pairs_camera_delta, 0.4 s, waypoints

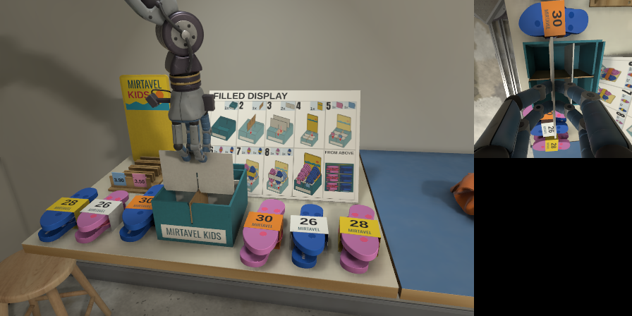R -90 -7 722, 6 88 46, 22 -46 86, 0, tips 18 -5 145, 18 7 146, -18 7 145, -18 -5 146. Base. Camera 475, -4 -91 -41

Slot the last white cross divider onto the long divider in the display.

position x=+2 y=+55 z=+24 thumb thumb_x=+0 thumb_y=+27 thumb_z=-18 index index_x=+0 index_y=-40 index_z=-30 middle middle_x=+0 middle_y=-38 middle_z=-28 ring ring_x=+0 ring_y=+39 ring_z=-29 | base forward=+0 left=+0 turn_left=+0.0
